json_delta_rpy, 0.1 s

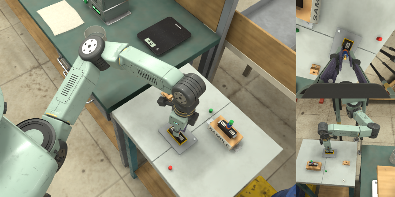R 559 -284 62, 0 0 -100, -100 -8 0, 17. Base. Camera 181 -420 884, 43 30 -85, 59 -81 1

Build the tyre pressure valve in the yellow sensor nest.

{"arm": {"grip": 0.24}}
